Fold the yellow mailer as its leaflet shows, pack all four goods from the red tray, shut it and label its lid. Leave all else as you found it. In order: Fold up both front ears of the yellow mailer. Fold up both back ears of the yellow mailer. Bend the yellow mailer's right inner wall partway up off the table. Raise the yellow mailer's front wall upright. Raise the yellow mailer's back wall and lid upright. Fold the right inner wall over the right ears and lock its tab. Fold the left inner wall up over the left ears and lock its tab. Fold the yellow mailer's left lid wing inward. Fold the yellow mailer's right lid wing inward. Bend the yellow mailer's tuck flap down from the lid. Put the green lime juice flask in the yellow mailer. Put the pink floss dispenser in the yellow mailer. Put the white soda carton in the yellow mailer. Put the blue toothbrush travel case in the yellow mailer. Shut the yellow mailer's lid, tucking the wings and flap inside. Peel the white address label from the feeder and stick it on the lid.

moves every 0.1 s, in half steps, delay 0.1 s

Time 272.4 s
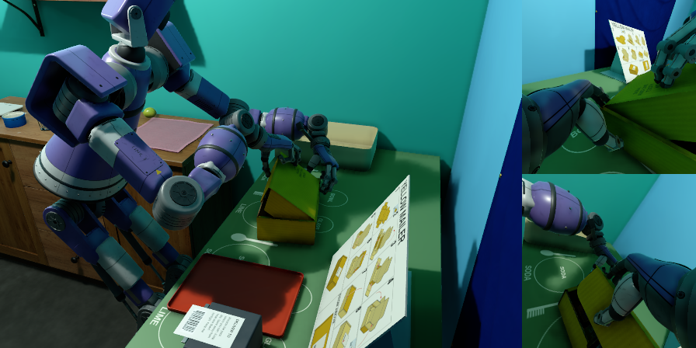C528 R515641524520597513587476544071t516503625i523589625m506589625r490540566e455618439 L541661534457576451437514576071t515496625i524410625m507410625r490460566e477624592

R500532497498500486500t498504500
R492530499498500489500e482516495
R487526501t498504500i500499501
R493516501
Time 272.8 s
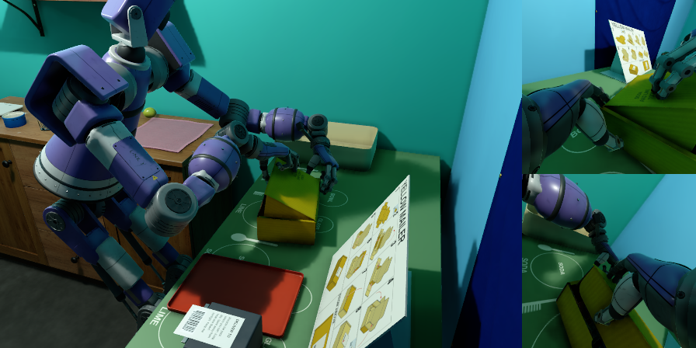C528 R514646524528595512585470544071t515504625i523591625m506589625r490540566e451621438 L541661534457576451437514576071t515496625i524410625m507410625r490460566e477624592

Rt498504500
Ri501496501
Ri501495500
hold
R500504503495502512500i501495500 L504500502
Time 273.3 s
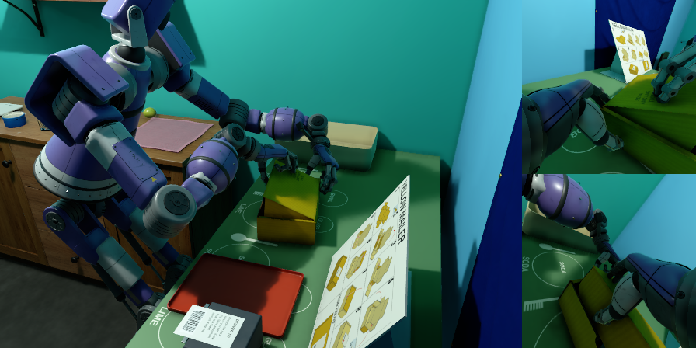C528 R514646524528595512585469544071t515504625i523591625m506589625r490540566e451622438 L541661534457576451437514576071t515496625i524410625m507410625r490460566e477624592

R498504504490502525500t498504499 L508498503
R497502505487502530500i501494500 L511498504500498500500
R495502504487502530500 L511498504
R494508505487502527500t498503500 L508498503
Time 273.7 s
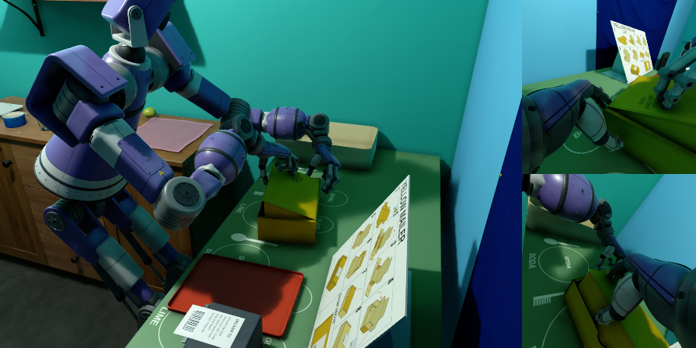C528 R512647525509599505590490543068t514506624i524590625m506589625r490540566e458618443 L543661535457576450436514576071t515496625i524410625m507410625r490460566e478623591

R497514505489502523500t498502500 L507496502
R500518503492502518500i501495501 L506498500500498500500
R500520500t500500501i501495501
R500520500498500504500t501498501
